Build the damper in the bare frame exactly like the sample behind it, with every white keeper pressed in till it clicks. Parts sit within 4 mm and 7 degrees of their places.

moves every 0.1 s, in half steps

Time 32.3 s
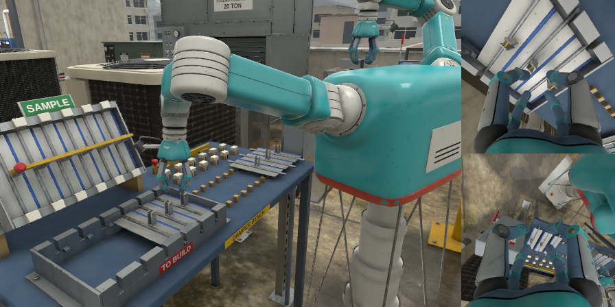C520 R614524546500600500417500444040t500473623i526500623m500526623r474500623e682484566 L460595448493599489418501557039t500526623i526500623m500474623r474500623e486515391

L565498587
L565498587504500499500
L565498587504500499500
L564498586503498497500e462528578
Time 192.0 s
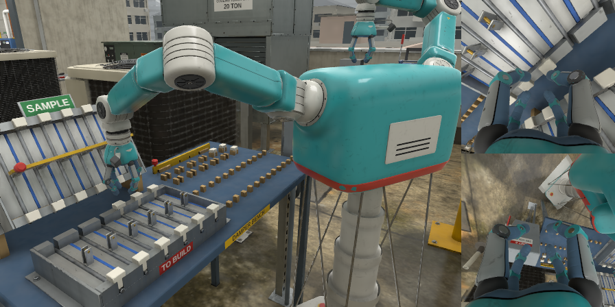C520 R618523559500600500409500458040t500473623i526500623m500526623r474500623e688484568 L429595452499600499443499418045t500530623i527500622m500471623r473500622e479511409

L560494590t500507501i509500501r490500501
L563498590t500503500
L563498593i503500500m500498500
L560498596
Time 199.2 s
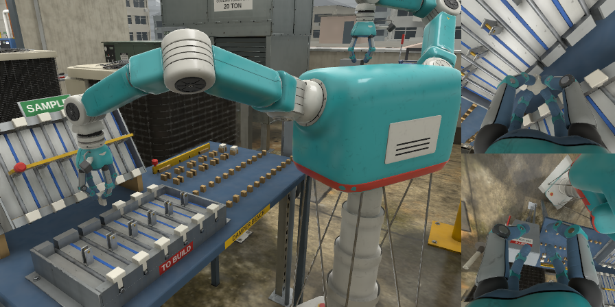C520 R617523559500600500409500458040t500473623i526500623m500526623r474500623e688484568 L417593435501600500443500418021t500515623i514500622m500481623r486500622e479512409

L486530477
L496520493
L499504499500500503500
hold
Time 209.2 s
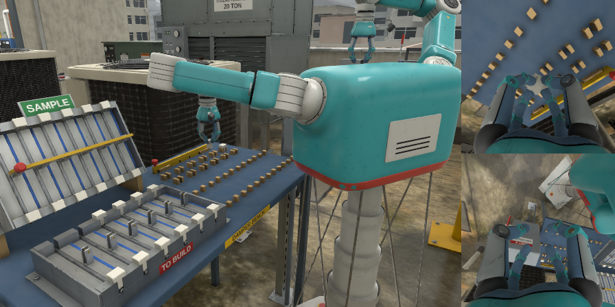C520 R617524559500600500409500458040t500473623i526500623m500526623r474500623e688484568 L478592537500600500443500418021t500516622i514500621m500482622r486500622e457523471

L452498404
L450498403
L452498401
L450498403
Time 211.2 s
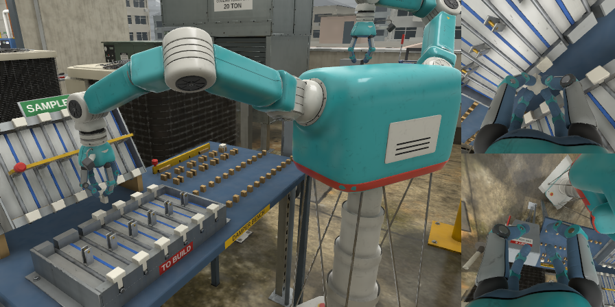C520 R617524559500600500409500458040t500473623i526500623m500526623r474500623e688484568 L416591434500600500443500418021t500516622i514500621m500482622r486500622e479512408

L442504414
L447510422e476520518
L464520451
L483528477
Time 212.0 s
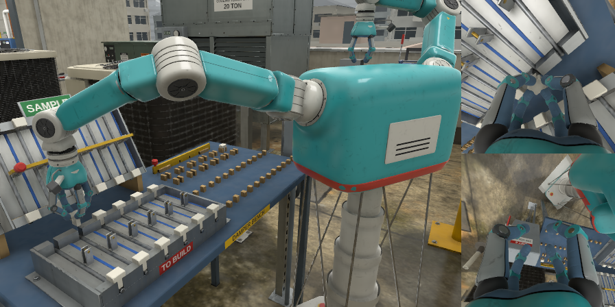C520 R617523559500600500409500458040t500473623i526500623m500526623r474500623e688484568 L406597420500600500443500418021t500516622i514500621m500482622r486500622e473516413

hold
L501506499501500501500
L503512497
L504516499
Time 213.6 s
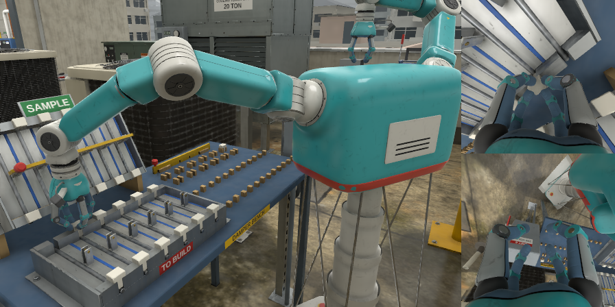C520 R617523559500600500409500458040t500473623i526500623m500526623r474500623e688484568 L407604419498600501443500418021t500516622i514500621m500482622r486500622e471516416

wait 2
L501496499t500479487i472500480m500530480r529500479
L501498499t500499500i499500500m500501500r501500500
Lt500501500i501500500m500499500r499500500
L503494500t500502500i502500500m500498500r498500500
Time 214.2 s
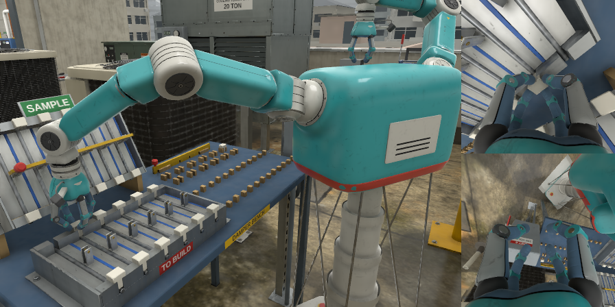C520 R617524559500600500409500458040t500473623i526500623m500526623r474500623e688484568 L407604419498600500443499418026t500518623i516500622m500479623r483500623e471516416

L503474500t500503499i502500499m500498499r498500499
L507452507t500508500i510500500m500493500r491500500
L526450537t500517500i519500501m500484500r482500500
L546464565t500515501i518500502m500486501r483500501
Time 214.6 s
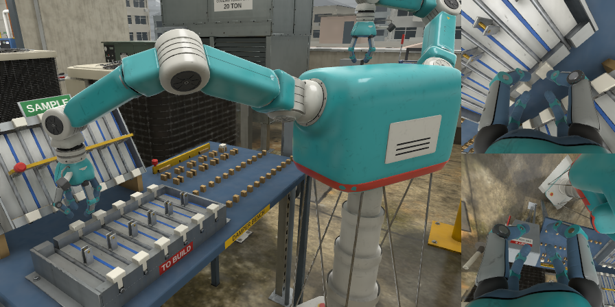C520 R618523559500600500409500458040t500473623i526500623m500526623r474500623e688484568 L410596425498600500443499418047t500530623i528500622m500470623r472500623e475513412

L556480583
L561492589e517488489
L563498593i503500500e508494494
L563498593501500499500t500501500e501496501
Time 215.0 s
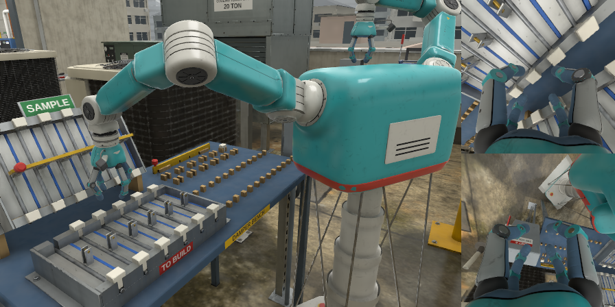C520 R617523559500600500409500458040t500473623i526500623m500526623r474500623e688484568 L423594445498600500443499418059t500536623i536500623m500464623r464500623e479509409

L564498592r499500500e496496507
L563498590e490502510
L563498590
L563498590500500497500
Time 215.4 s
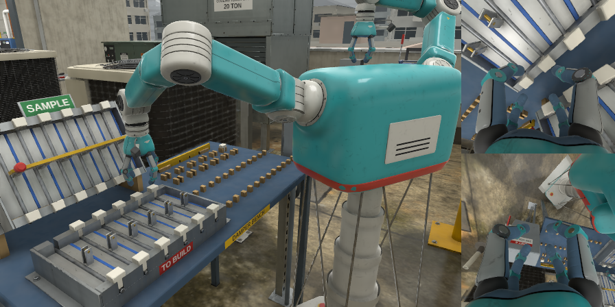C520 R617523559500600500409500458040t500473623i526500623m500526623r474500623e688484568 L437594465498600501443499418060t500537623i537500623m500464623r463500623e478509412

L561498592
L560498593
L557498593
L553498595
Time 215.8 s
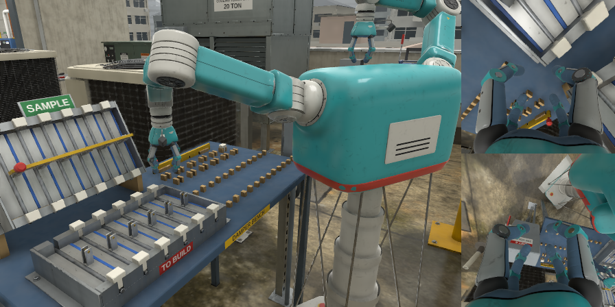C520 R617524559500600500409500458040t500473623i526500623m500526623r474500623e688484568 L450594486499600500443500418060t500537623i537500623m500464623r463500623e470512420

L551498596
L548498599
L546498602500500500500
L544498600
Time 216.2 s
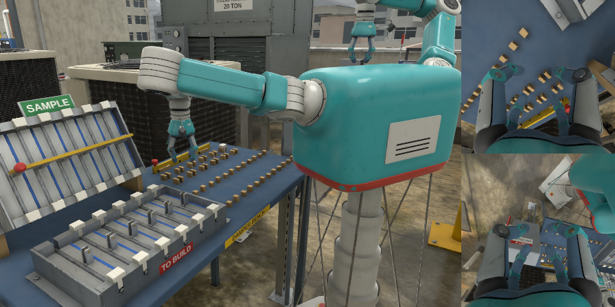C520 R617524559500600500409500458040t500473623i526500623m500526623r474500623e688484568 L460595508499600500443499418060t500537623i537500623m500464623r463500623e461519436

L541498600e472530596
L539496603e481524602
L537496604e489524608
L536498603e498522605
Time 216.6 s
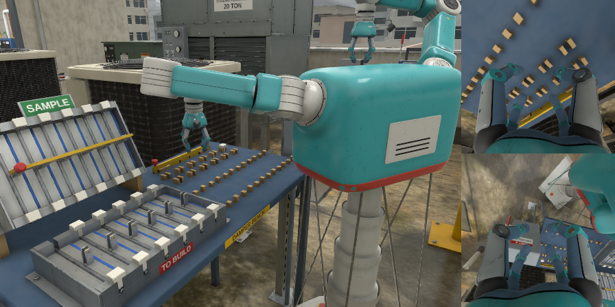C520 R617524559500600500409500458040t500473623i526500623m500526623r474500623e688484568 L468594531499600500443499418060t500537623i537500623m500464623r463500623e456525458

L536498603501500499500e506522605
L537498602
L537496602500500500500
L536496603
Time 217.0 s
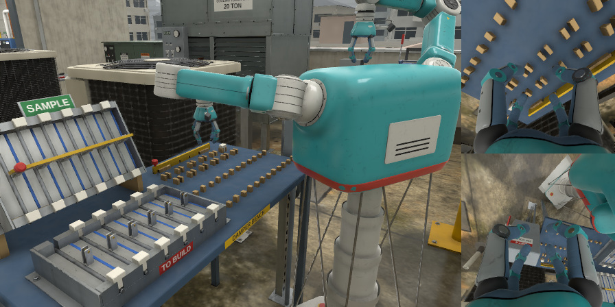C520 R617524559500600500409500458040t500473623i526500623m500526623r474500623e688484568 L476594554500600500443499418060t500537623i537500623m500464623r463500623e459530482

L536498603
L537498602
L537496602
L536498603
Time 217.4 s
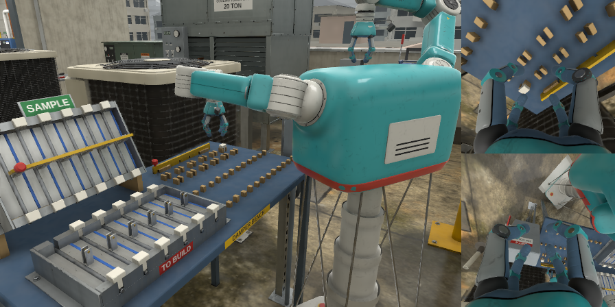C520 R617524559500600500409500458040t500473623i526500623m500526623r474500623e688484568 L484595577500600499443499418060t500537623i537500623m500464623r463500623e469533504

L536504603
L533516595
L523548565
L511576534
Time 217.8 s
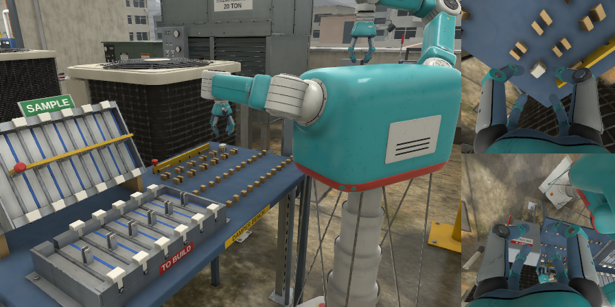C520 R618524560500600500409500458040t500473623i526500623m500526623r474500623e688484568 L490603594500600499443499418060t500537623i537500623m500464623r463500623e487539522

L501572510
L499548501501500499500
L500522500
L501506499
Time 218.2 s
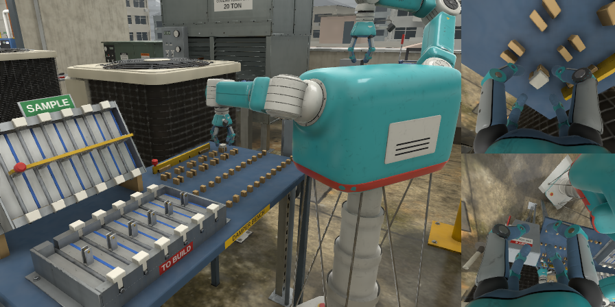C520 R617524559500600500409500458040t500473623i526500623m500526623r474500623e688484568 L490612595500600500443500418060t500537623i537500623m500464623r463500623e491546524

hold
hold
hold
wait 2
L501494499
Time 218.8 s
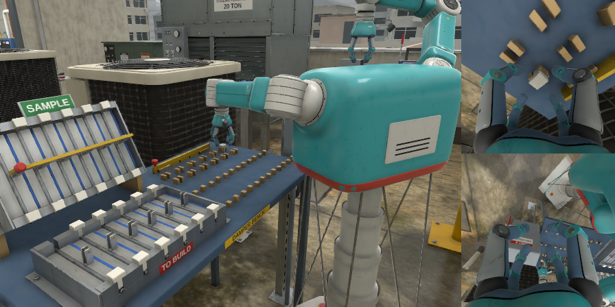C520 R617524559500600500409500458040t500473623i526500623m500526623r474500623e688484568 L490612595500600500443500418060t500537623i537500623m500464623r463500623e491546524

hold
hold
hold
L499508496t500492500i491500500m500508500r508500500
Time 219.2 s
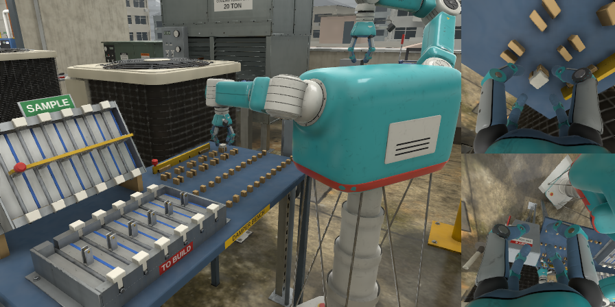C520 R617524559500600500409500458040t500473623i526500623m500526623r474500623e688484568 L490612595500600500443500418059t500537623i537500623m500464623r464500623e491546524

L497516494t500488500i488500500m500512500r512500500
L497512494t500488500i488500500m500512500r512500500
Lt500488500i487500500m500512500r512500500
Lt500488500i487500500m500512500r512500500
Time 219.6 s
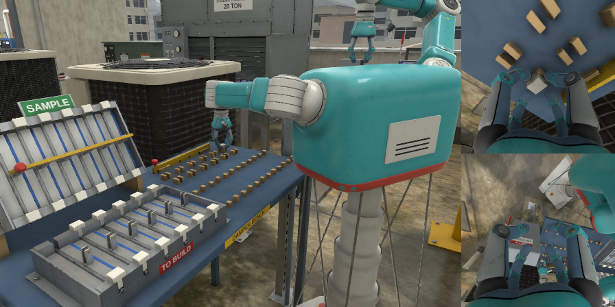C520 R617524559500600500409500458040t500473623i526500623m500526623r474500623e688484568 L490614595500600500443500418030t500521623i522500624m500478624r477500623e490547523

Lt500493500i492500500m500508500r508500500
Lt500490495i484500492m500517492r517500492
Lt500476483i467500474m500535473r533500475
Lt500468473i459500459m500544457r539500461
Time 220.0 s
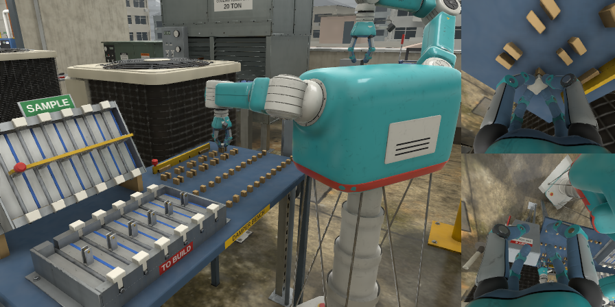C520 R617524559500600500409500458040t500473623i526500623m500526623r474500623e688484568 L490614595500600500443500418021t500517622i515500622m500482623r486500621e490547523

L501492499i461500461r537500463
L501472499i461500461r537500464
L500444497m500543457r537500464
L500416492t500468474i460500460m500543456r538500463
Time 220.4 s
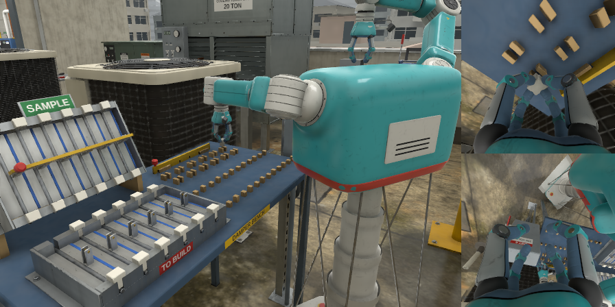C520 R617524560500600500409500458040t500473623i526500623m500526623r474500623e688484568 L490609595500600500443500418021t500516621i515500621m500482622r486500620e489544523

L496404479t500468473i460500458m500544454r538500462
L484418451i459500457m500544453r539500461
L473444420t500467472i459500456m500544452r539500460
L464472400t500467470i458500454m500545450r540500458
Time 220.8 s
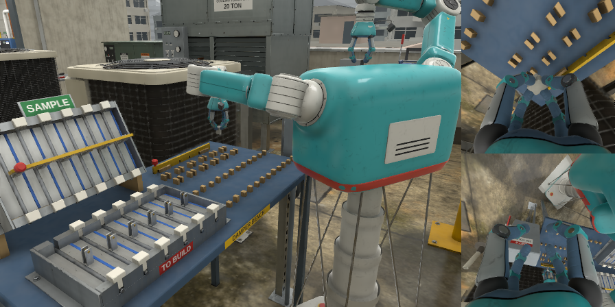C520 R617524560500600500409500458040t500473623i526500623m500526623r474500623e688484568 L486592585500600500443500418021t500516621i515500621m500482622r487500620e477534513

L464490394
L466496393
L466498393
L466498393
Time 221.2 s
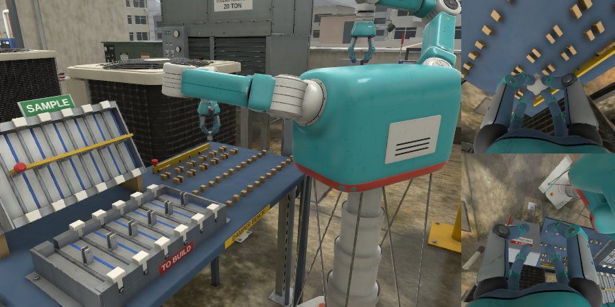C520 R617524559500600500409500458040t500473623i526500623m500526623r474500623e688484568 L477591558500600500443500418021t500516621i515500621m500482622r487500620e462531491

L466498393
L466498393
L464498394
L464498394t500467472i459500455r539500460
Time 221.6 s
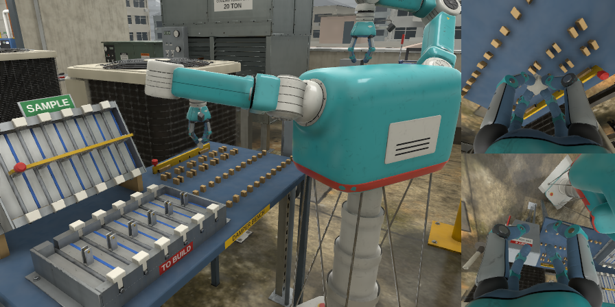C520 R617524559500600500409500458040t500473623i526500623m500526623r474500623e688484568 L469591535500600500443500418021t500516621i515500621m500482622r487500620e456527468

L464498394
L464498394
L464498394499500501500
L460496396
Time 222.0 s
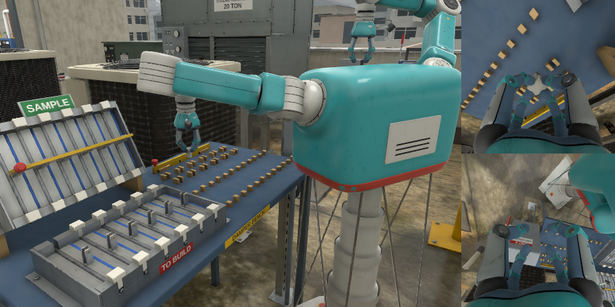C520 R617524559500600500409500458040t500473623i526500623m500526623r474500623e688484568 L462591512500600500443500418021t500516621i515500621m500482622r487500620e458521444

L459496397
L456498397
L451500398t500467471m500545449
L449498401
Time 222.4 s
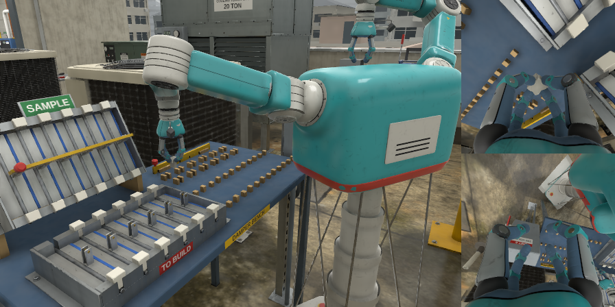C520 R617524559500600500409500458040t500473623i526500623m500526623r474500623e688484568 L453591492500600500443500418021t500516621i515500621m500482622r487500620e467514425

L447498403e544478439
L443498404
L442498405
L439498406
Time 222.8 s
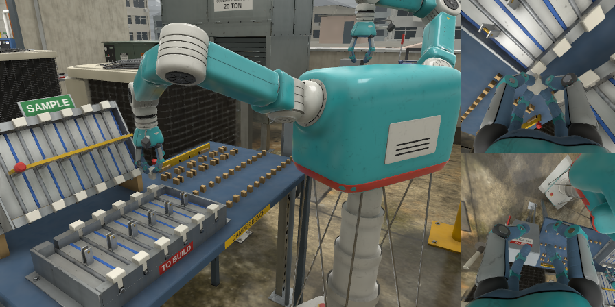C520 R617524559500600500409500458040t500473623i526500623m500526623r474500623e688484568 L439591468500600500443500418021t500516621i515500621m500482622r487500620e476509414

L437498407
L437498407
L436498408e511500486
L436498408e506508489
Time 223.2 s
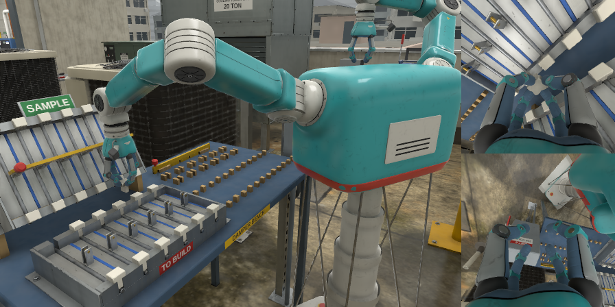C520 R617523559500600500409500458040t500473623i526500623m500526623r474500623e688484568 L425591448500600500443500418021t500516621i515500621m500482622r487500620e479508410

L437498410i459500456m500545448r539500461
L439498408
L437498407
L437498407
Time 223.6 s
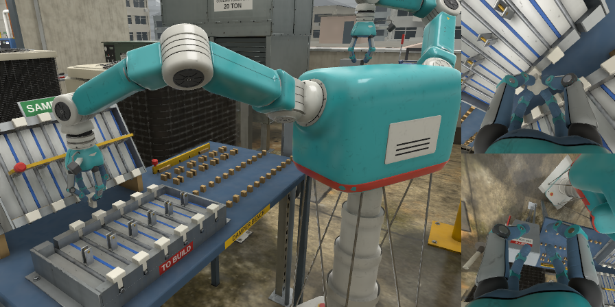C520 R617524559500600500409500458040t500473623i526500623m500526623r474500623e688484568 L412591427501600500443500418021t500516621i515500621m500482622r487500620e477510411

L437500410501500501500
L439504411
L446510418
L463520446
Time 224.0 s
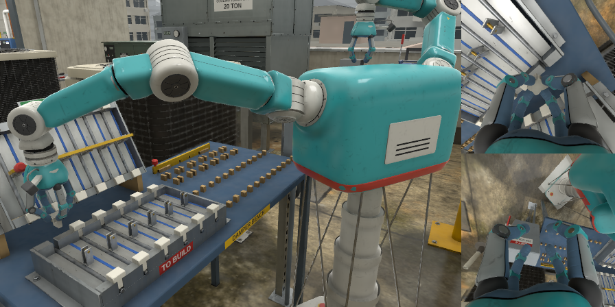C520 R617523559500600500409500458040t500473623i526500623m500526623r474500623e688484568 L400593409501600500443501418021t500516621i515500621m500482622r487500620e469517419

L480526475
L493518490499500501500
Lm500544447
hold
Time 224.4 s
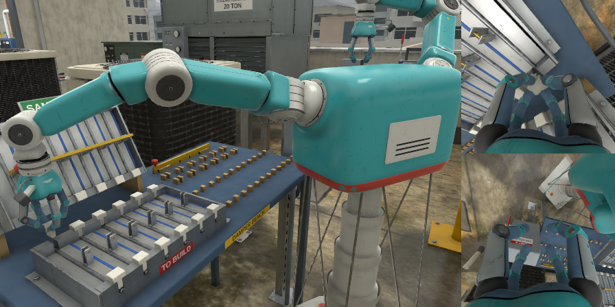C520 R617524559500600500409500458040t500473623i526500623m500526623r474500623e688484568 L398597407500600500443500418021t500516621i515500621m500482622r487500620e465521424

L500498500
hold
hold
L501508499500500497500
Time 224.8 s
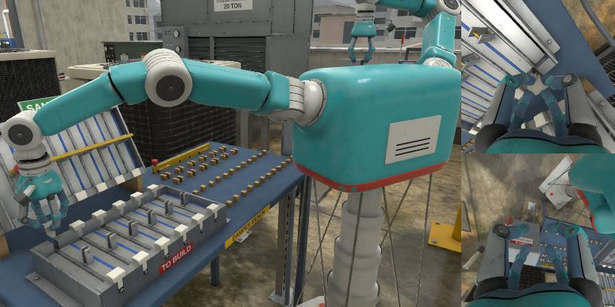C520 R617524559500600500409500458040t500473623i526500623m500526623r474500623e688484568 L398597407500600500443500418021t500516621i515500621m500482622r487500620e465521424

L499518499499500496500
L499522499
L500520500
L501522499500498500500r539500462
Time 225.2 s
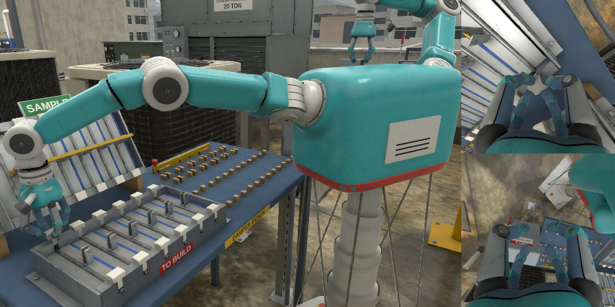C520 R617524559500600500409500458040t500473623i526500623m500526623r474500623e688484568 L398602407502600499443500418021t500516621i515500621m500482622r487500620e463524427

L500524500
L500530500e492520503
L501530499e493520501
L501532499i459500454m500544453r540500456e493518504
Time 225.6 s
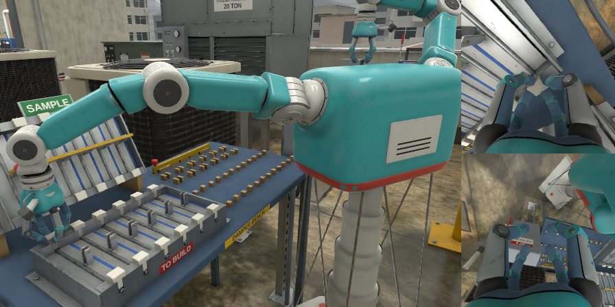C520 R618524560499600500409499458040t500473623i526500623m500526623r474500623e688484568 L398605407501600499444500417020t500516621i514500620m500482621r486500620e461527428

L500528500e496512504
L500512500e501500499
L500498500
L501496499
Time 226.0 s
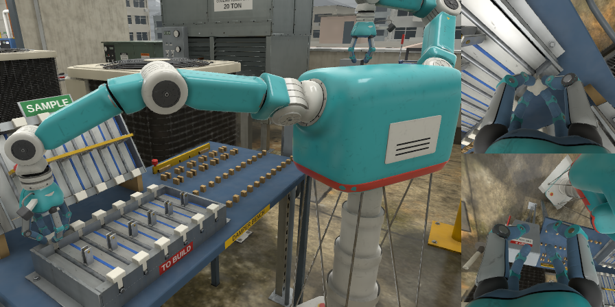C520 R617524559500600500409500458040t500473623i526500623m500526623r474500623e688484568 L398605407502600499443501417021t500516621i515500621m500482621r487500620e462526427

L501496499
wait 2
Lt500473480i464500469m500539468r534500470
L501498499t500490495i485500492m500516492r514500492
Lt500501500i500500501m500500501r500500501
L500494500t500502500i501500500m500499500r499500500
